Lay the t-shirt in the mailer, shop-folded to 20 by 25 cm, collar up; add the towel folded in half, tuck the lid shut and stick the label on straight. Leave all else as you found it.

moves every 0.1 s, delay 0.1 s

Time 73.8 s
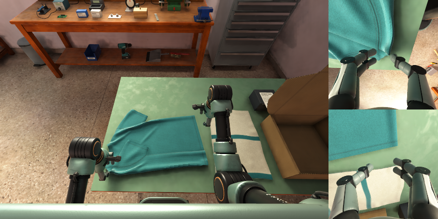C554 R552661353500598518501482598045t500468646i512530647m488530647e552624266 L437668293500600499499499400030t500524646i512477647m488477647e434626216 E500554

hold
R501499499
hold
Rt500501500 L501499501
R498501501499500500500 L501497514502499500500
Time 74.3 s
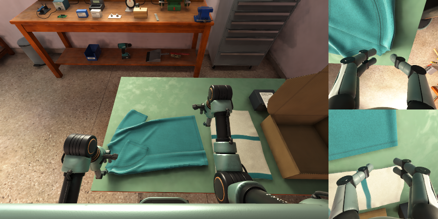C554 R552661353500598518501482598045t500468646i512530647m488530647e552624266 L435666294500600499499499400030t500524646i512477647m488477647e429626217 E500554

R495503503498499500500i500499500m500499500 L502495528503499500500
R494503504498498500500 L504494534504499500500
R495503504498498500500t500501500 L505494534504499500500
R495503503498499500500i500499500m500499500 L505495533503499500500
R495503502498499500500t500501500m500498500 L505495533503499500500
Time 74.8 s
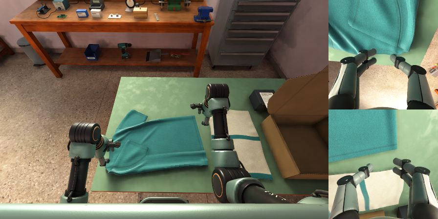C554 R550662355500599514499486599043t500469646i512530647m488530647e551622269 L437664308500600504500504400030t500524646i512477647m488477647e434629229 E500554

R495503502498499500500t500501500i500498500 L505496532502498500500
R495503503498498500500t500502500i500499500 L505497532502498500500
R495504503498498500500i500498500 L506498531
R495503503m500498500 L507499531501499500500
R495502503499499500500m500499500 L507499530501498501500
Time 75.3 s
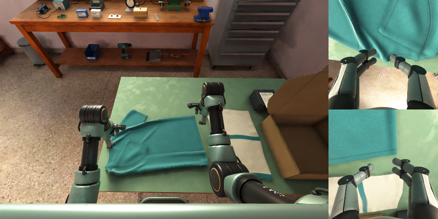C554 R547665357500599510496490599040t500471646i512528647m488528647e549620272 L440663327500600507503507400030t500524646i512477647m488477647e439629246 E500554

R495503503498498500500t500502500m500498500 L507499531
R495504503498498500500t500501500i500499500 L507501530500499500500
R495503503498499500500t500502500 L508502530500498500500
R495503503498499500500t500501500i500498500 L509503529499498500500
R495503503498498500500i500499500m500498500 L510504530
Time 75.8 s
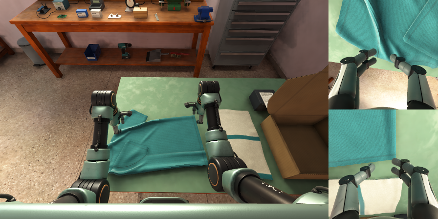C554 R544667359500600507494493600036t500473646i512527647m488526647e548618276 L444664344499600507506507400030t500524646i512477647m488477647e444625262 E500554

R495503503498498500500i500498500m500499500 L510505529499499500500
R495503503498499500500t500501500i500499500 L511505529499498500500t500501500i500499500m500499500
R495503503498499500500i500498500m500499500 L511506528498498499500
R494503503498498500500i500499500 L512507528498498499500
R494503503t500501500i500499500 L512509528498498500500
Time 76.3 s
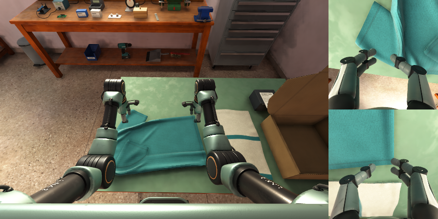C554 R541669361500600502491498600033t500474646i512525647m488525647e547616280 L450667360500600503509503400031t500525646i512477647m488477647e447617279 E500554

R495503502499499499500i500499500 L511508525498499500500
L507504514498499499500
R499499499
R500498499 L500499498501500500500
hold
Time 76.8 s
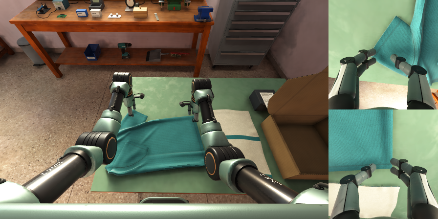C554 R539671362501600500489500599032t500475646i512524647m488524647e545614282 L454671370500600499512499401032t500525646i512476647m488476647e448607291 E500554

L500499499
R501502499 L499501499
R500505499 L499504499
R500506498 L499506498
R500505498 L499506498
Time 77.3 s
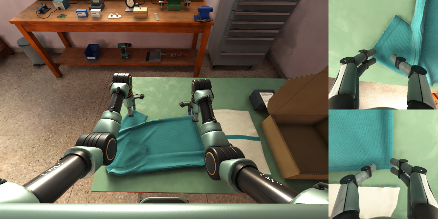C554 R539672362501600500489500599031t500475646i512523647m488524647e546614282 L454672370500600499511499401032t500525646i512476647m488476647e448608291 E500554

R500505498 L499506498
R500505498 L499505499
R501504498 L500503499
R501504499 L500503499
R500503499 L500503498
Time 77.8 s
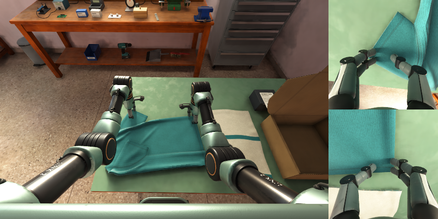C554 R540675361501600500489500599031t500475646i512523647m488524647e546614282 L453675370500600500511500401032t500525646i512476647m488476647e448608291 E500554

R500502499 L500502499
hold
Rt500501500i500499500m500499500 Lt500499500i500501500m500501500
R500501498t500505499i500496499m500496499 L500501498t500498500i500502500m500502500
Rt500511497i500492498m500492498 L500501497t500496500i500503500m500503500
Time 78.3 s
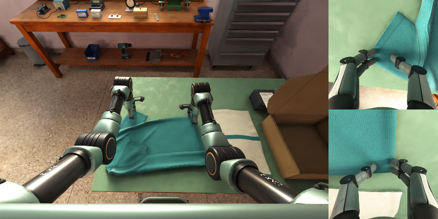C554 R540676362501600501489500599031t500475646i512523647m488524647e546614282 L454676371500600500511500401031t500525646i512476647m488477647e448607292 E500554

R500501497t500518494i500487496m500486496 L501501496t500491497i500507498m500507498
R500501497t500524489i500482493m500481493 L501501496t500483494i500513496m500513496
R500500497t500519492i500484495 Lt500476489i500519493m500519493
Rt500509497i500491498m500490498 L500500497t500479491i500517494m500518494
R500499497t500502501i500496501m500496500 L500499497t500488495m500512496
